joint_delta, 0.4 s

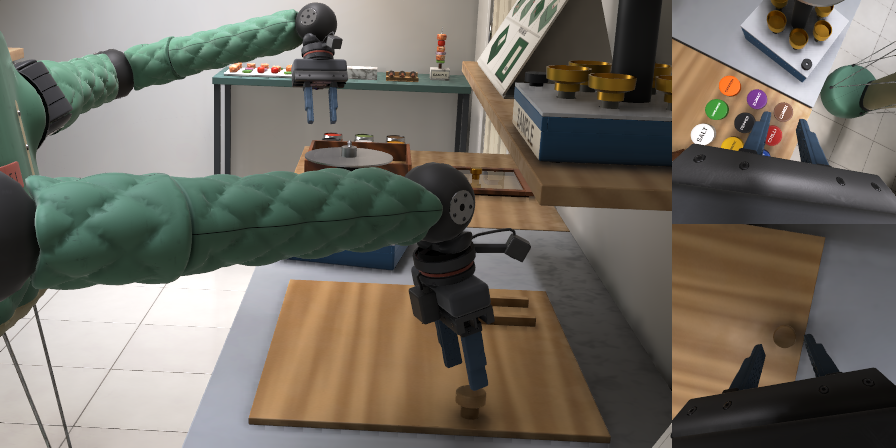R joints 101 60 -103 104 -90 72 -159, 812 -357 73, 23 10 -97, 39 -92 0, 56. L joints 123 95 -107 109 117 -91 -56, 571 599 197, 12 -47 -88, -97 -25 1, 37. Torso joints 529. Base. Camera 712 -1441 547, -5 96 -27, 100 6 3

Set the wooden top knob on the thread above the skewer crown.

R481494497491487484505500 L500499500500500500500500 B500500500
